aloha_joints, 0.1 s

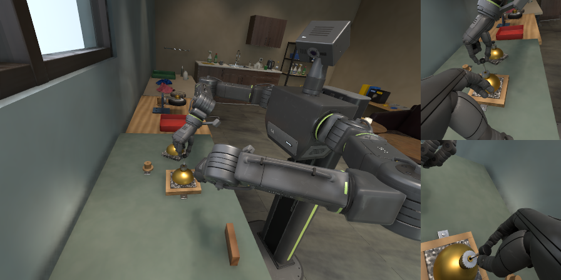R joints 91 34 -90 110 62 -64 53, 521 -16 130, 0 3 -100, 87 50 1, 5, tips 14 26 104, 13 49 105, 6 38 53, -9 36 47, -18 35 43. L joints 101 57 -105 98 138 -62 -26, 460 157 156, -44 -23 -87, -46 89 0, 66, tips 13 0 104, 20 -79 105, 5 -79 106, -8 -34 55, -18 -33 50. Torso joints 723. Base. Camera 645 559 512, -32 -83 -46, -95 30 11
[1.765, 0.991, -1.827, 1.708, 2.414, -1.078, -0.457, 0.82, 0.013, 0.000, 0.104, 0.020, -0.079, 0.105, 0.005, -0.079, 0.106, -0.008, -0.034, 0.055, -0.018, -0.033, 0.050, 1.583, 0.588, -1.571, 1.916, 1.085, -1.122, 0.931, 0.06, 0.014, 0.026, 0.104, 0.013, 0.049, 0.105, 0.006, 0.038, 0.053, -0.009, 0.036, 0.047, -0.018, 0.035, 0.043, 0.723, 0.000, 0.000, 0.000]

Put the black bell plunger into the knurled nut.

[1.765, 0.991, -1.827, 1.708, 2.415, -1.078, -0.458, 0.82, 0.013, 0.000, 0.104, 0.020, -0.079, 0.105, 0.005, -0.079, 0.106, -0.008, -0.034, 0.054, -0.018, -0.033, 0.050, 1.575, 0.594, -1.580, 1.931, 1.050, -1.116, 0.938, 0.00, 0.015, 0.038, 0.100, 0.015, 0.037, 0.100, 0.005, 0.038, 0.053, -0.009, 0.036, 0.047, -0.018, 0.035, 0.043, 0.723, 0.000, 0.000, 0.000]
